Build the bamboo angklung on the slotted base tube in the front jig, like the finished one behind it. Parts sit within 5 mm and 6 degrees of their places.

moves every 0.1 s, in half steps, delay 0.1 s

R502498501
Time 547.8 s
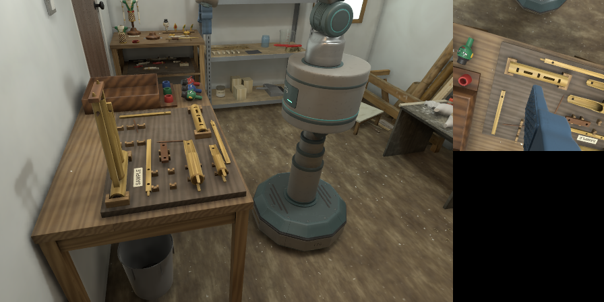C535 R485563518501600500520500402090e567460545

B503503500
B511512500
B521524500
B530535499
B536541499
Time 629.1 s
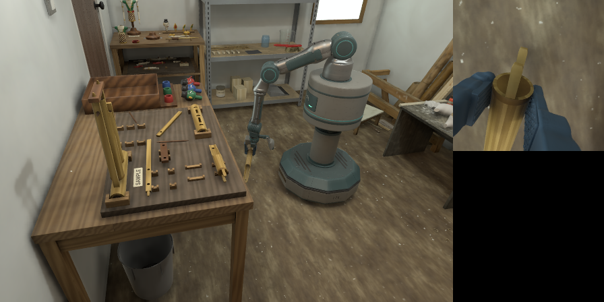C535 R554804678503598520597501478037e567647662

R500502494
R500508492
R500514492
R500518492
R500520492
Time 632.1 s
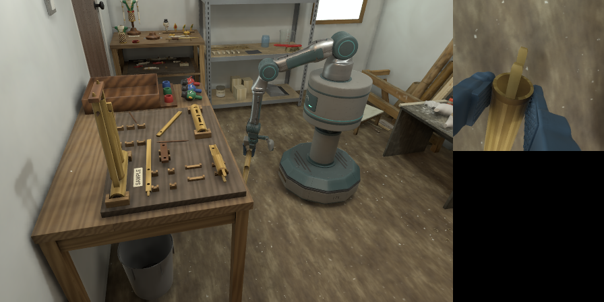C535 R550793661503598521597502478037e561636647

R498462479504500499500
R497460476504500499500
R497458474505500497500
R498456472507500498500
R496454472507500498500
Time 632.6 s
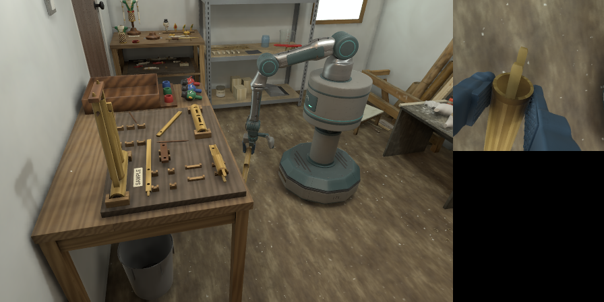C535 R549784656504597525598501478037e559628641

R496454470507500498500
R495454467509500498500
R495454465509500498500
R494454465509500496500
R492452462511500497500
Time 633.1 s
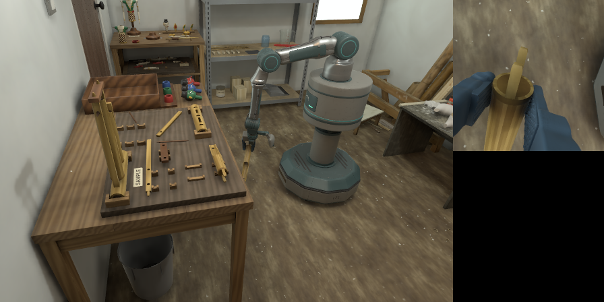C535 R547773647506594532598502478037e558619630

R493452460511500497500
R493452460511500499500
R493454460511500497500
R491456458511500497500
R492456456511500497500
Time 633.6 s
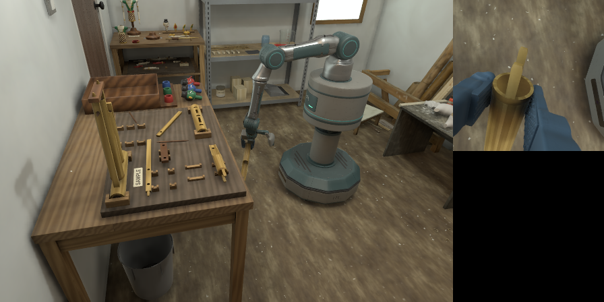C535 R545761637508590542598501478037e560611617

R492456456511500497500
R490456455513500498500
R490456455513500498500
R491458454511500497500
R491458452511500497500
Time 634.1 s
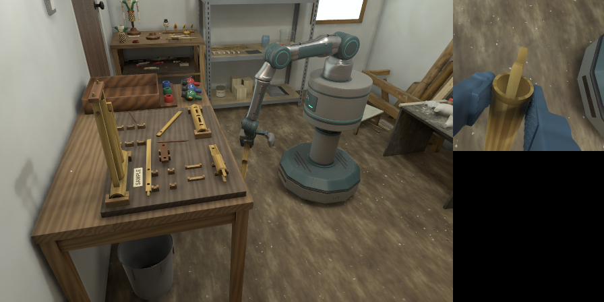C535 R542750625510585552598502479037e564606605

R491460452513500498500
R489460451513500498500
R489462451511500497500
R491464452511500497500
R492468456511500499500
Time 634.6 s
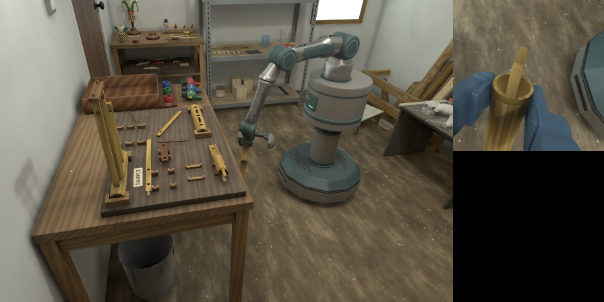C535 R539740612512578561598501479037e569605596

R495476467509500498500
R496482478
hold
R499494498
hold
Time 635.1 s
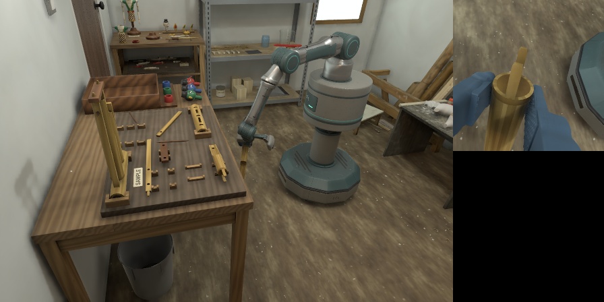C535 R538736606513575565598501479037e572607591

hold
R499498502502500501500
R501498504
R506504516500500500500
R511510534498502499500
R518522566496502499500
